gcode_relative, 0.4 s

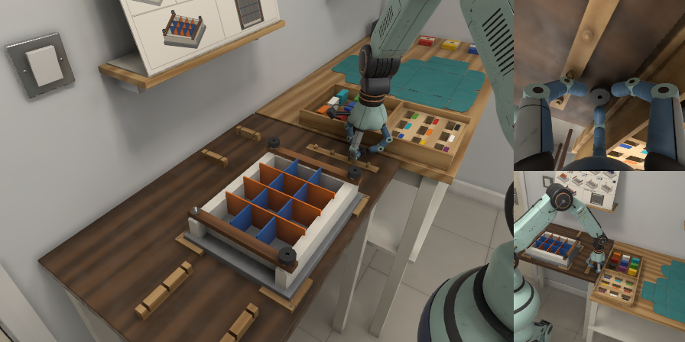R 339 -364 9, 0 -1 -100, -1 -100 1, 38, tips 0 -27 133, 23 14 132, -24 14 132. Base. Camera 115 436 554, 46 -65 -61, -82 -57 -2

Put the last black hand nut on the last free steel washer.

G91 G1 X0.0 Y0.0 Z0.0 A0.0 B0.0 C0.0 S28.7
M100 (thumb) 0.0 4.9 0.0
M100 (index) -4.7 -3.7 0.0
M100 (middle) 4.2 -2.8 -0.1
